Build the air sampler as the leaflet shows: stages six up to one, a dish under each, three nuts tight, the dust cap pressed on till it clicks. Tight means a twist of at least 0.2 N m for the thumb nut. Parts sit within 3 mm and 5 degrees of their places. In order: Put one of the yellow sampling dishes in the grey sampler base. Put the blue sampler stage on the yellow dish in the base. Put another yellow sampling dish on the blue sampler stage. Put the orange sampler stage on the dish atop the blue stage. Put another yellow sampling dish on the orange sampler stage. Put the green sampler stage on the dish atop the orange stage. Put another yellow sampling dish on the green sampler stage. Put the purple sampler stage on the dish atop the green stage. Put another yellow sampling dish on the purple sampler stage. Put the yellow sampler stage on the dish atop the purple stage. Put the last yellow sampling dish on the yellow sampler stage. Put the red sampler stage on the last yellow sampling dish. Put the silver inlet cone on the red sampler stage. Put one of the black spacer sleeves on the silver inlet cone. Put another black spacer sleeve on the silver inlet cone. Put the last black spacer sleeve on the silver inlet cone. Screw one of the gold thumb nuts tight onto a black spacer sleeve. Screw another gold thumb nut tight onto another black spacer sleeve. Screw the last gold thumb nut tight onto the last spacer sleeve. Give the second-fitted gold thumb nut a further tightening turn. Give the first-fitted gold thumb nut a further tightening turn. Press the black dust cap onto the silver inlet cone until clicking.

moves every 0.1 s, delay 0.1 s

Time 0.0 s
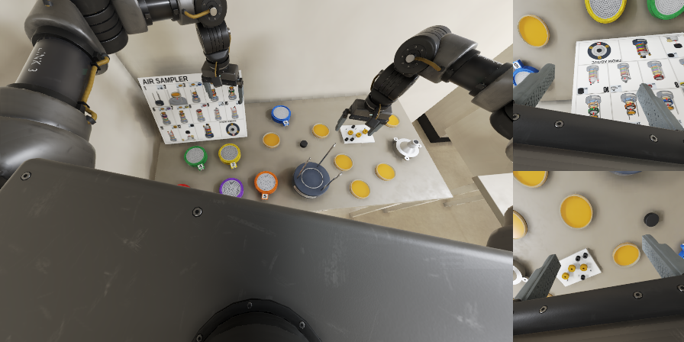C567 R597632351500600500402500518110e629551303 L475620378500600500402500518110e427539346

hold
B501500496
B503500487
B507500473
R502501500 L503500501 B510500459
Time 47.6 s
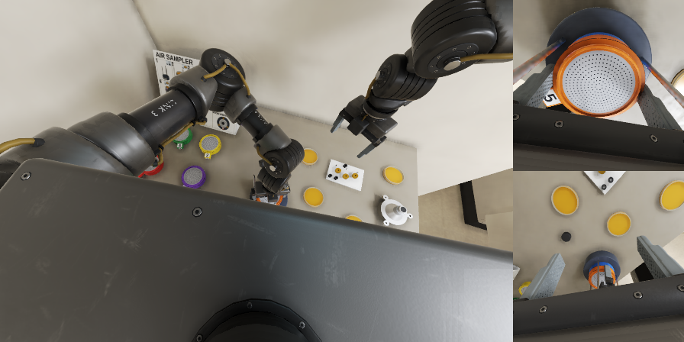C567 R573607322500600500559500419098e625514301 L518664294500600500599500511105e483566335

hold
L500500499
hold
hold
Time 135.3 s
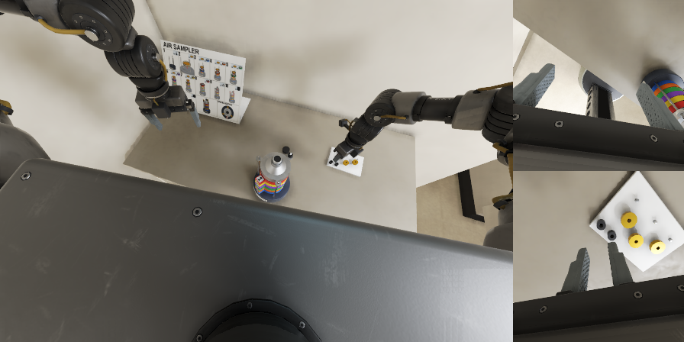C567 R595665339500600499583500556026e626555304 L444608336500600500599500511110e388518325

R511510502e502510497 Le501497499
Re502504498
hold
hold
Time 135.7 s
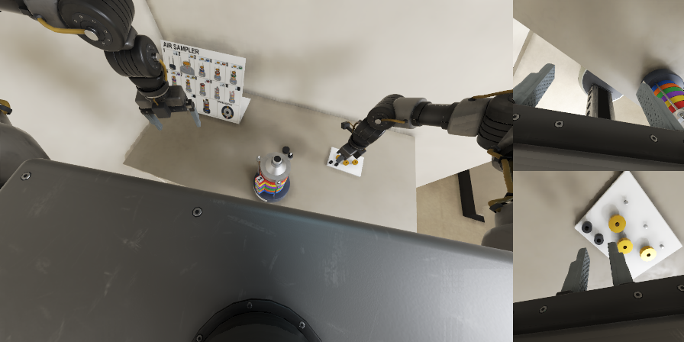C567 R600669340500600500581500559026e627558303 L444608336500600500599500511110e388517325

R500508499
R501516499
R501522498
R502522499
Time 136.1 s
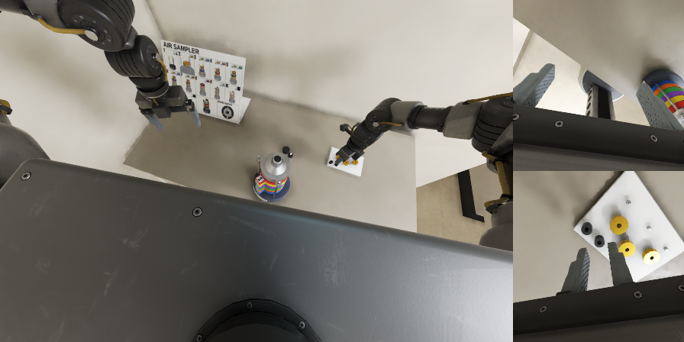C567 R600673339500600500581500559026e627560303 L444608336500600500599500511110e388517325

R501519499
R500515499
R499508500
hold
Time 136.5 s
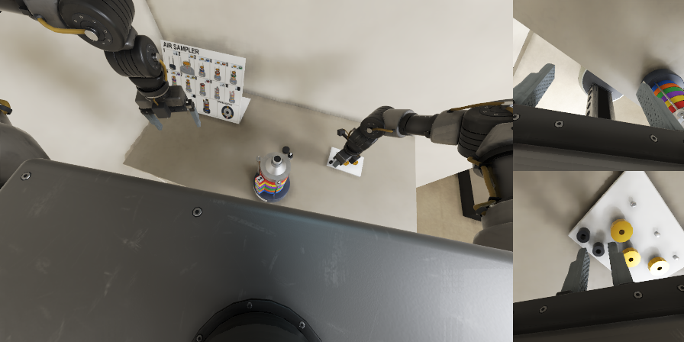C567 R600680339500600500581500559026e625566303 L444608336500600500599500511110e388517325

hold
R501499500500500500474
hold
hold
hold
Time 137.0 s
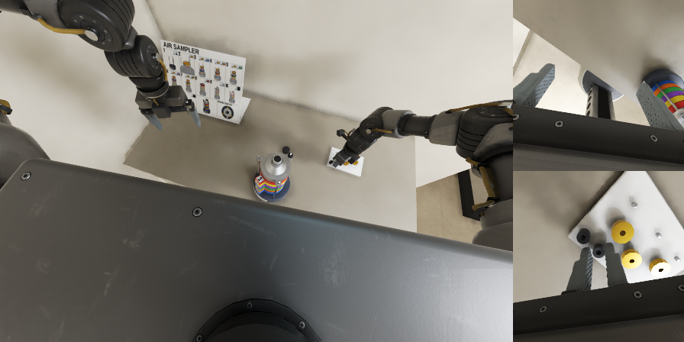C567 R600680339500600500581500559018e624567303 L444608336500600500599500511110e388517325

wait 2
R500499499
R499490499
R497479500
R488468501
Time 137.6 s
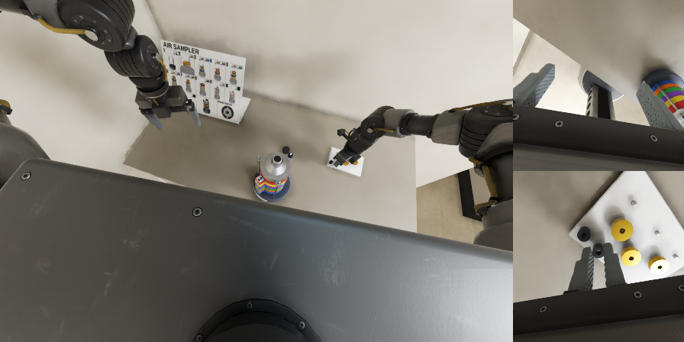C567 R600677339500600500581500559015e625566303 L444608336500600500599500511110e388517325

R477462500
R465460499
R458461499
R454464499
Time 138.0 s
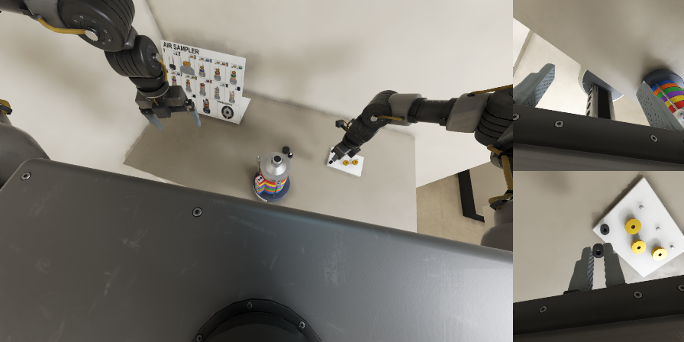C567 R590663339500600501581500559015e626557304 L444608336500600500599500511110e388517325

R453466499
R452468498e471480520
R452468499
R453467499
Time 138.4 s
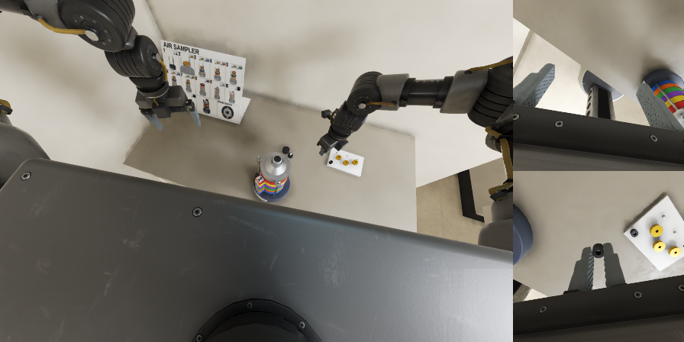C567 R572650338500600500581500559015e618550310 L444608336500600500599500511110e388517325

R452467500
R453466500
R453466500
R453466499e459471512
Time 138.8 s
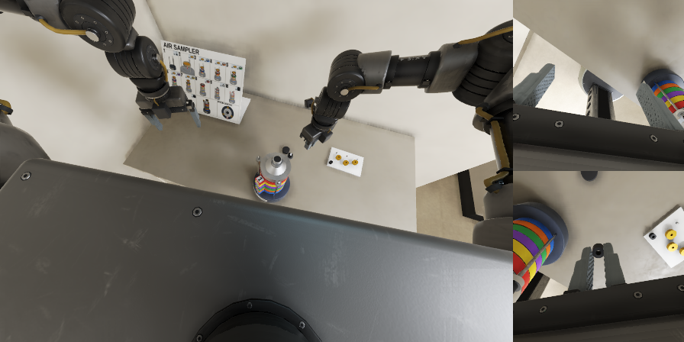C567 R553637338500600500581500559015e605542317 L444608336500600500599500511110e388517325

R453466497e456467510
R453468492e458470507
R452471486
R452478480e459480503
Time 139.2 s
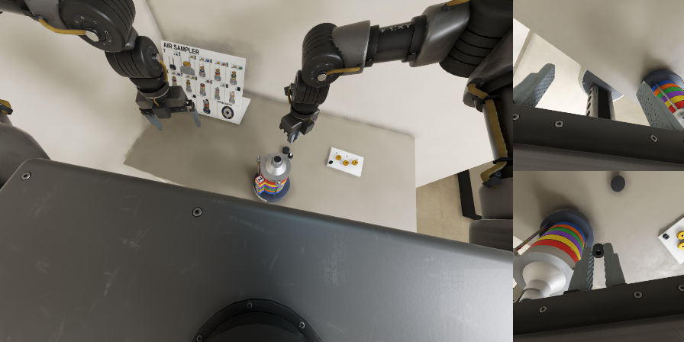C567 R535624336500600500581500559015e590530320 L444608336500600500599500511110e388517325

R452483476e456479501
R456491471e458486500
R459496470
R466500473
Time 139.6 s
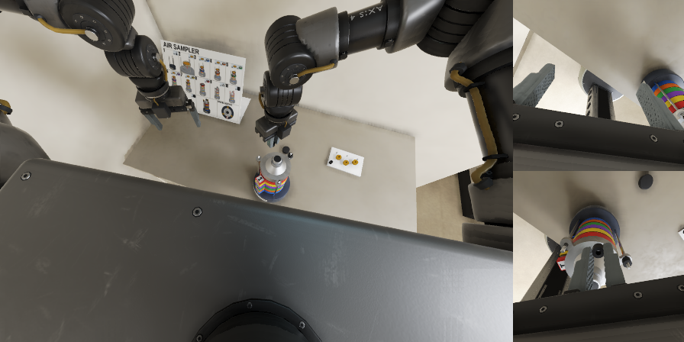C567 R518618327500600500581500559015e573523321 L444608336500600500599500511110e388517325

R475503478
R486503487
hold
hold
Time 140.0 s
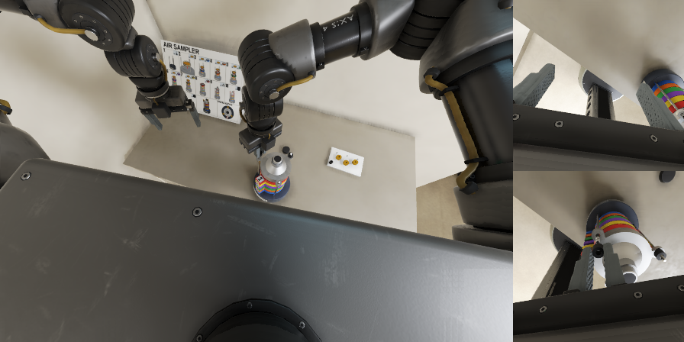C567 R508618318500600500581500559015e563524321 L444608336500600500599500511110e388517325

hold
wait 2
R501500500
hold
hold
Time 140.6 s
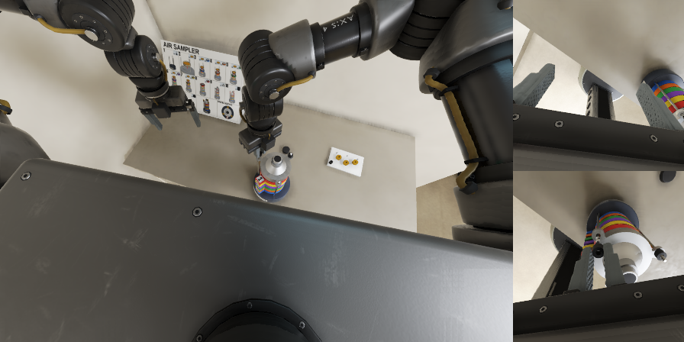C567 R508618318500600500581500559015e563524321 L444608336500600500599500511110e388517325

hold
R500500500
R499502501
R498504501
R498506502
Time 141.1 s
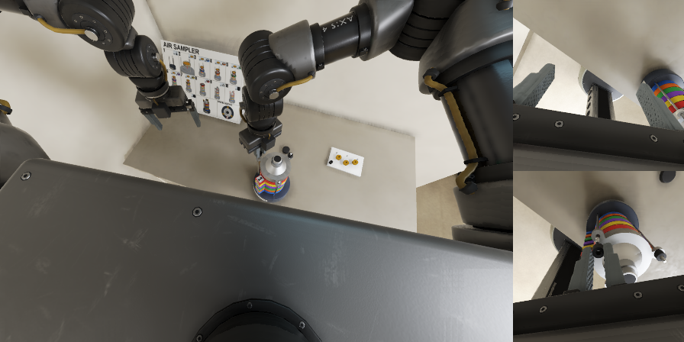C567 R508619319500600500581500559015e563524321 L444608336500600500599500511110e388517325

R499506502
R499506501
R500506500
R500506500
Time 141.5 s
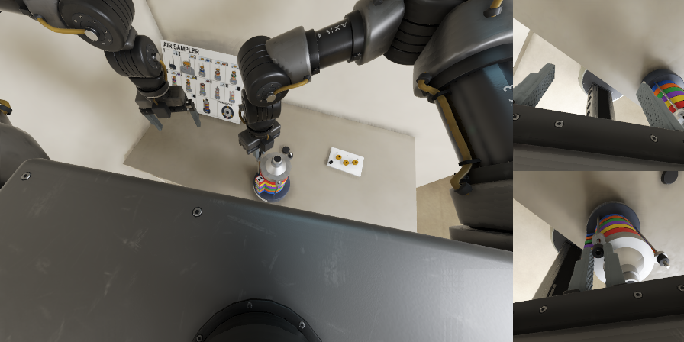C567 R507621319500600500581500559015e562526321 L444608336500600500599500511110e388517325

R500506500
R500506500
R500506500
R501506500
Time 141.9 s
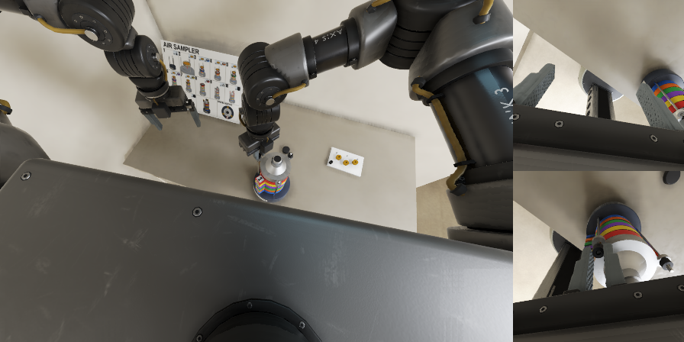C567 R507624319500600500581500559015e562528321 L444608336500600500599500511110e388517325

R501506499
R500506499
R500506500
R500506500
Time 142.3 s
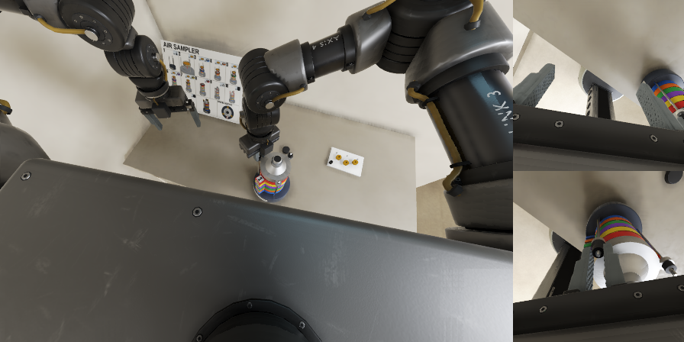C567 R507626319500600500581500559015e562530322 L444608336500600500599500511110e388517325

R500505500
hold
hold
R500500500
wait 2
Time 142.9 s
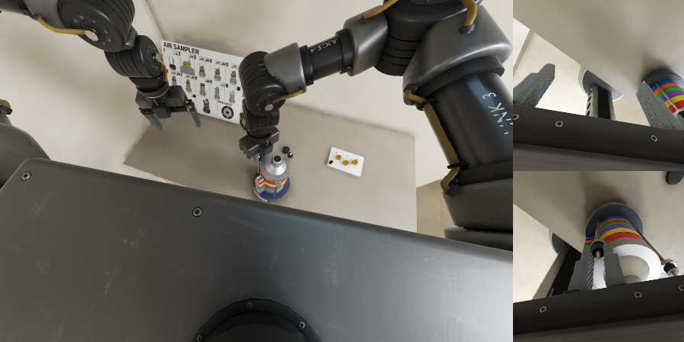C567 R507627319500600500581500559015e561531322 L444608336500600500599500511110e388517325

hold
R500500500500500500515
R500501500500500500511
hold
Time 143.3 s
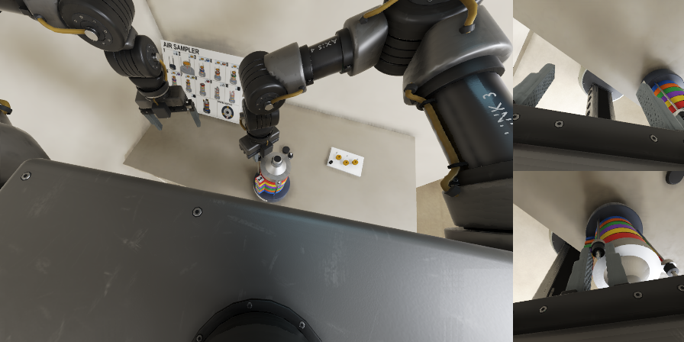C567 R507627319500600500581500559026e561531322 L444608336500600500599500511110e388517325

hold
hold
hold
R500496499
R500485499
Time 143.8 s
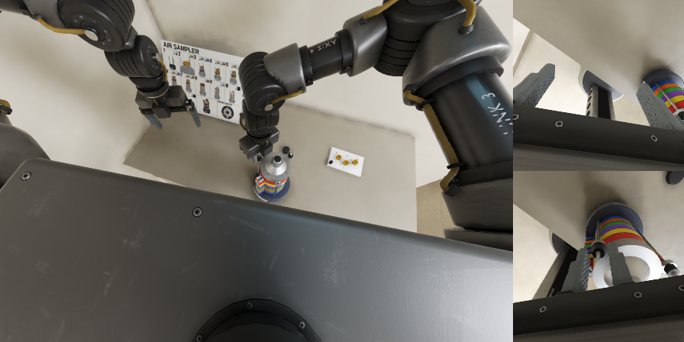C567 R507628319500600500581500559026e561531322 L444608336500600500599500511110e388517325

R505475503
R521475513500499500504
R537483522
R548492529
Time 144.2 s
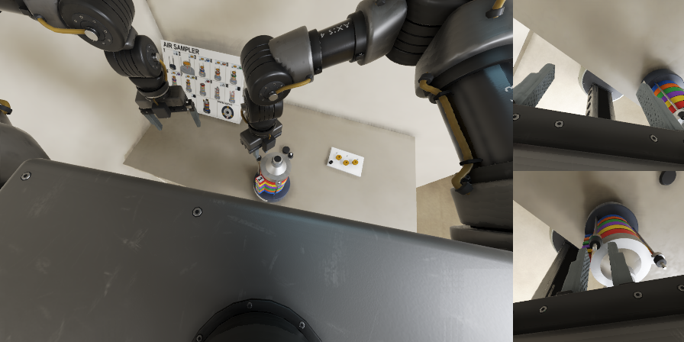C567 R510620321500600500580500559026e565525321 L444608336500600500599500511110e388517325

R551500530499500500497
R552508530
R550515526
R547525521
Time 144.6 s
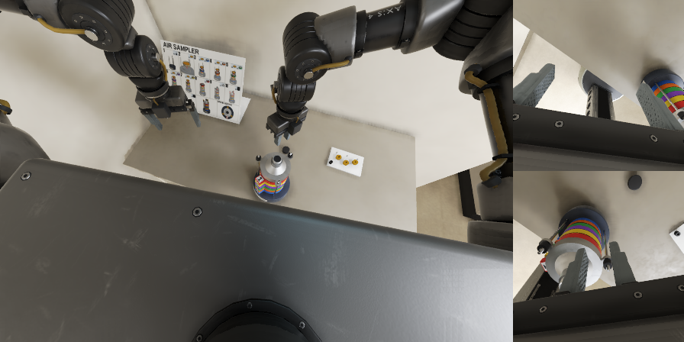C567 R528619333500600499580501560027e582524320 L444608336500600500599500511110e388517325

R546532516
R546537510e531520495
R545538505
R547537503
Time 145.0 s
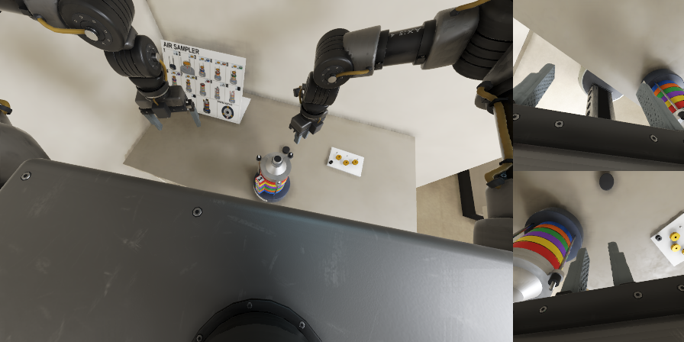C567 R547631340500600499580501560027e596531319 L444608336500600500599500511110e388517325

R547535503
R548535503
R547536502
R547537502e529529485
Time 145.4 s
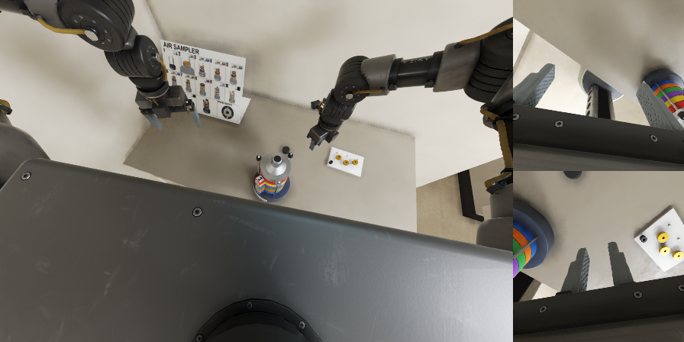C567 R565646341500600499580501560027e608540316 L444608336500600500599500511110e388517325

R546537502e526530485
R543537501e522528485
R539533501e519529485
R533528500e517526485
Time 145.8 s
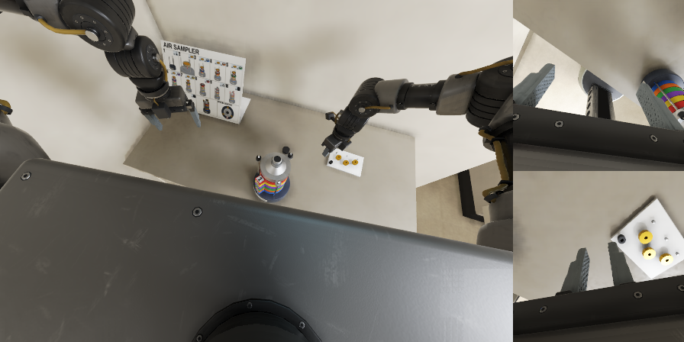C567 R581659342500600499580501560027e617552310 L444608336500600500599500511110e388517325

R525520500
R513510501
R505503500
R500500500
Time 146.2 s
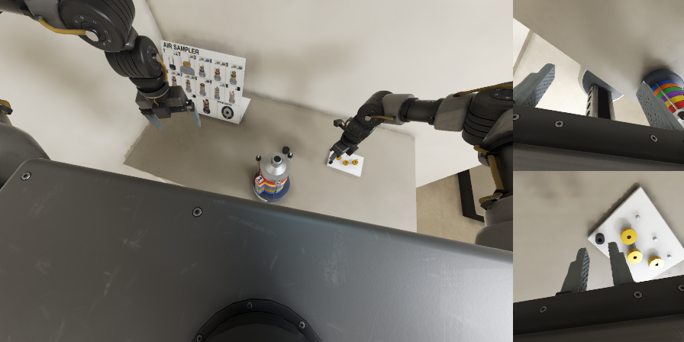C567 R593669342500600499580501560027e622559306 L444608336500600500599500511110e388517325

hold
hold
R501505499
R501513498
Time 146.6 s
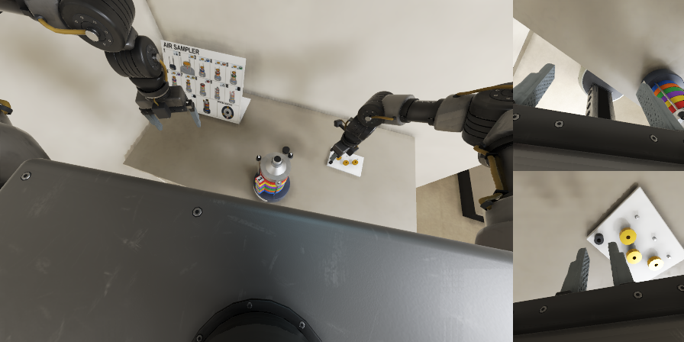C567 R594669343500600499580500560027e622559306 L444608336500600500599500511110e388517325

R501520498
R500523499
R500520500
R500516499501500500500
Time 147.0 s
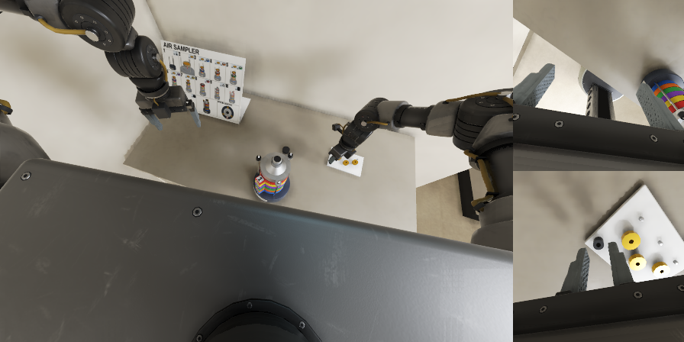C567 R594676342500600499580500560027e621564306 L444608336500600500599500511110e388517325

R500509500
hold
R500501500
R500500500500500500473
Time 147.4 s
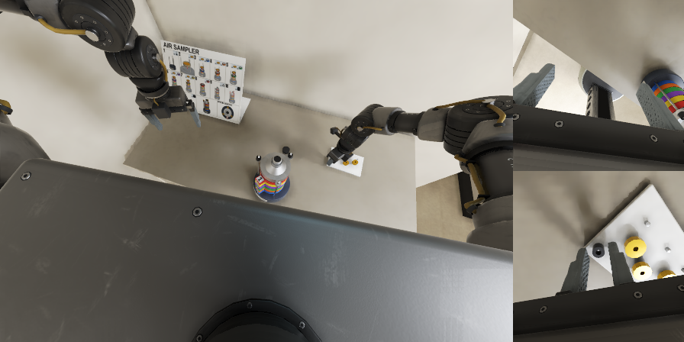C567 R594680342500600500580500560027e619567306 L444608336500600500599500511110e388517325

hold
hold
hold
hold
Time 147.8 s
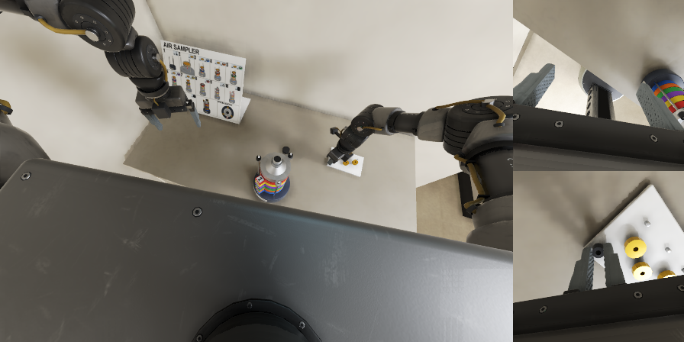C567 R594680342500600500580500560014e619567306 L444608336500600500599500511110e388517325

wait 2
R500492500
R499481499
R491468493
R480460485
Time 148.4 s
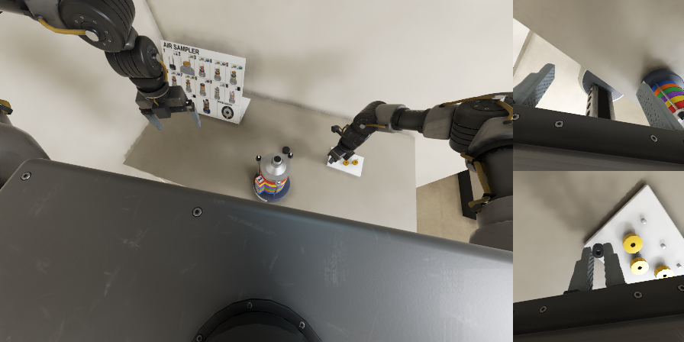C567 R594676341500600500580500560014e621565306 L444608336500600500599500511110e388517325

R471457478
R465458474
R461461471
R460462471e489478510
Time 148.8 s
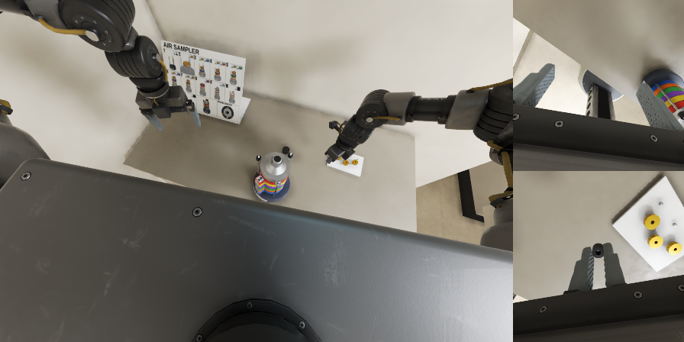C567 R582659333500600501580500560014e624555306 L444608336500600500599500511110e388517325

R460464470e483477513
R459464470
R458464469
R458465469
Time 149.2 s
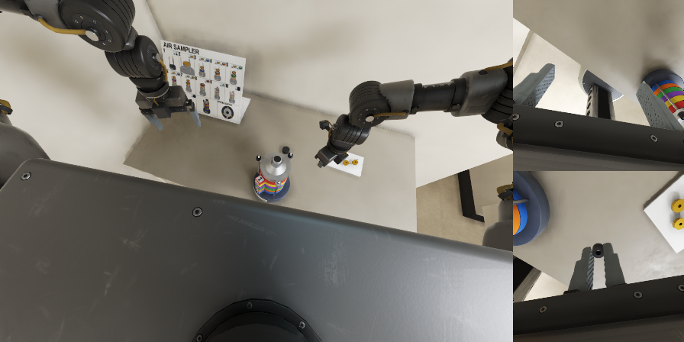C567 R567645321500600501580499560014e619546310 L444608336500600500599500511110e388517325

R457464469
R458465469
R457465471e451463516
R455467472e445458514
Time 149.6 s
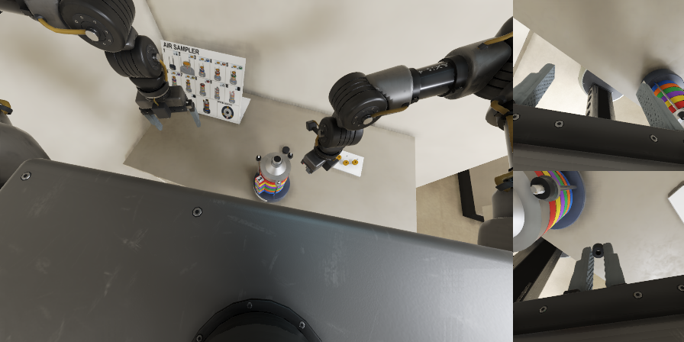C567 R550631309500600501580500560014e607537316 L444608336500600500599500511110e388517325

R453471474e440464510
R452478476e442476507
R457485481e450487505
R463491485e457493503
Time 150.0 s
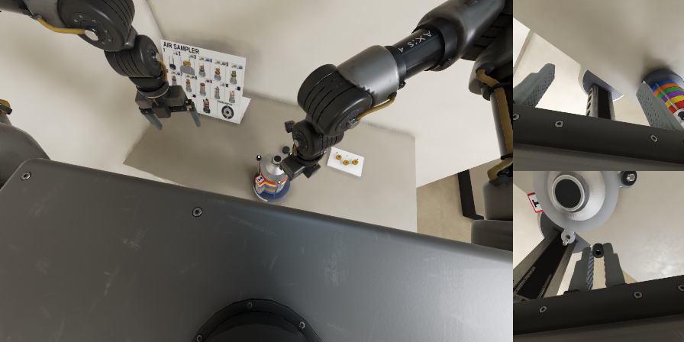C567 R533620299500600500580499560014e584523320 L444608336500600500599500511110e388517325

R476496491
hold
hold
hold
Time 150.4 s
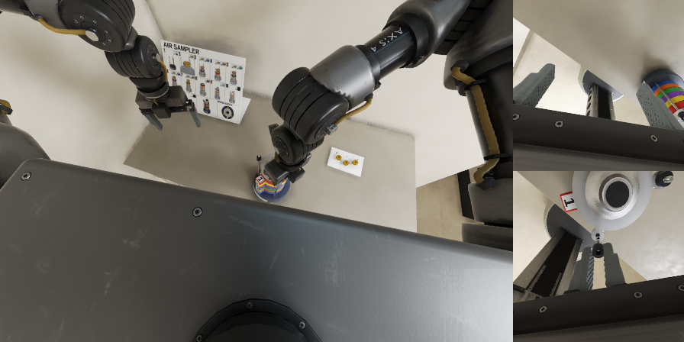C567 R524618296500600500580500560014e572522321 L444608336500600500599500511110e388517325

hold
hold
R499502500
R498504501
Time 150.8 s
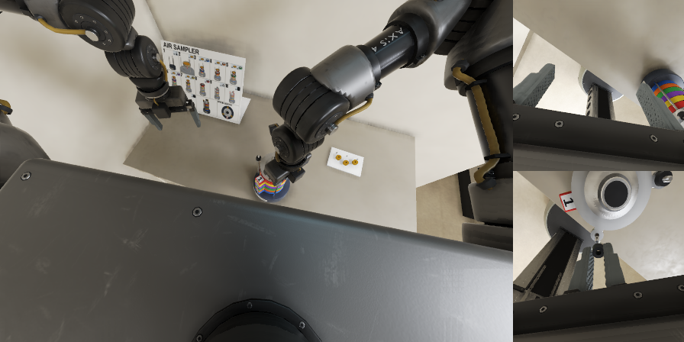C567 R524618296500600500580500560014e572522321 L444608336500600500599500511110e388517325

R498505502
R499505503
R500506502
R500506500
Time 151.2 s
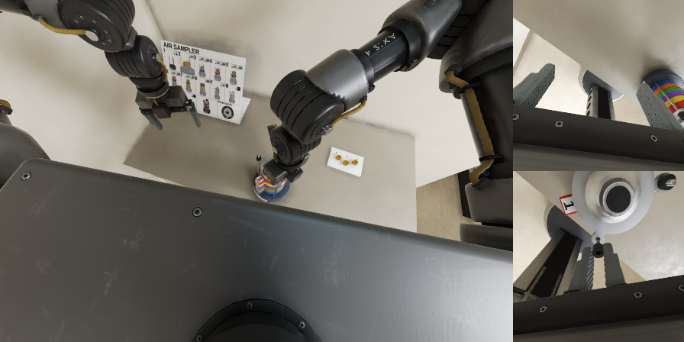C567 R524620297500600500580500560014e572523321 L444608336500600500599500511110e388517325

R499506499
R499506500
R500506500
R501506500
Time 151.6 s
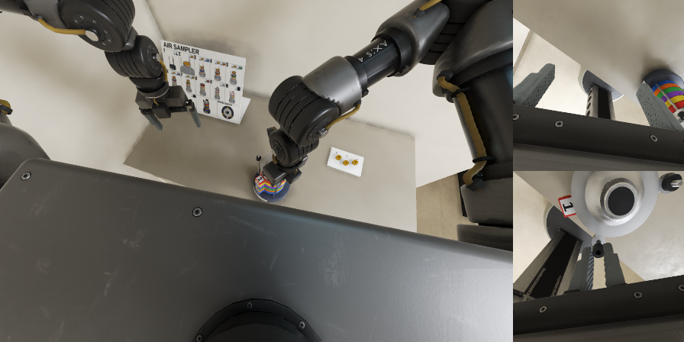C567 R523623297500600500580500560014e571526322 L444608336500600500599500511110e388517325

R501506500
R500507500
R500507500
R500506500
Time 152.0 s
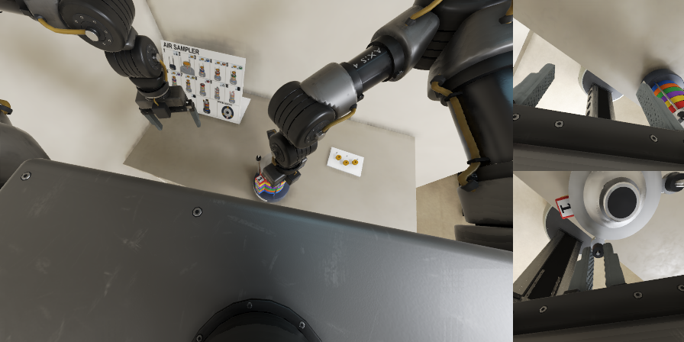C567 R524625297500600500580500560014e571528322 L444608336500600500599500511110e388517325

R500506500
R500506500
hold
hold
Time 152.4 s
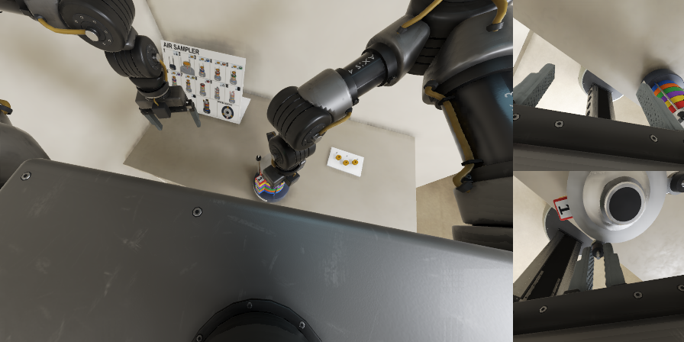C567 R523628297500600500580500560014e571531322 L444608336500600500599500511110e388517325

hold
hold
R500501500500500500514
R500500500500500500511
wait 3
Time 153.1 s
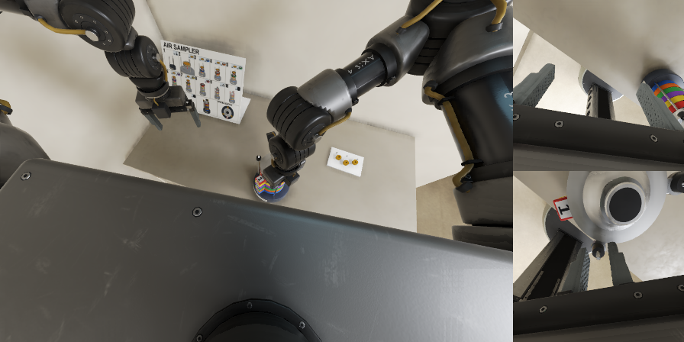C567 R523628297500600500580500560025e571531322 L444608336500600500599500511110e388517325

hold
R501493500
R501481500
R510475504500498500511
R527480512500494500500
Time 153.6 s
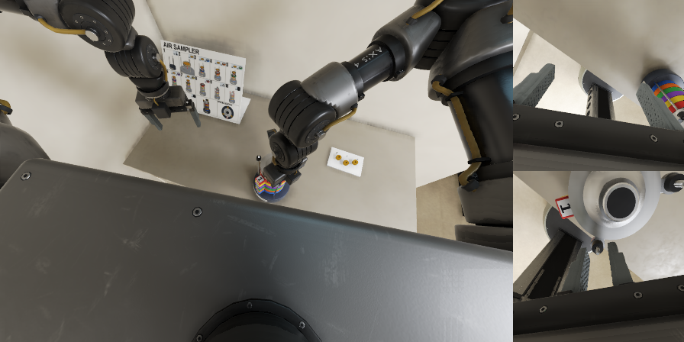C567 R524625297500600500580500560025e571528322 L444608336500600500599500511110e388517325

R543491519500489500500
R552501522500486500500e560498490
R554511523500485500500e560507488
R552520523500485500500e556515486
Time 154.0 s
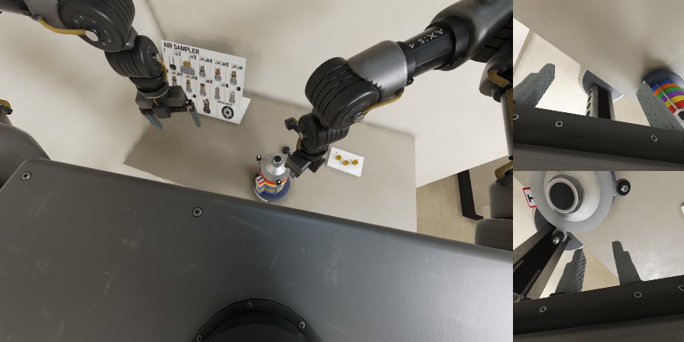C567 R540621304500600500570500571036e589524319 L444608336500600500599500511110e388517325

R549527522500485500500
R546530521500485500500
R545530520500485499500
R547530520500485499500
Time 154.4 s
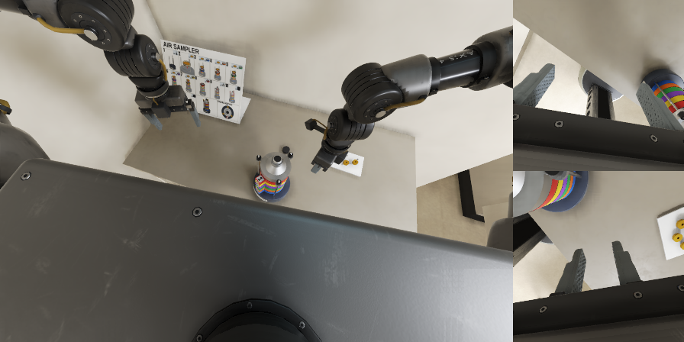C567 R559631313500600499554501584036e610531314 L444607336500600500599500511110e388517325

R548528521501485500500
R548527521501485500500
R549526521500485500500e528512481
R548526521500485500500e522510484
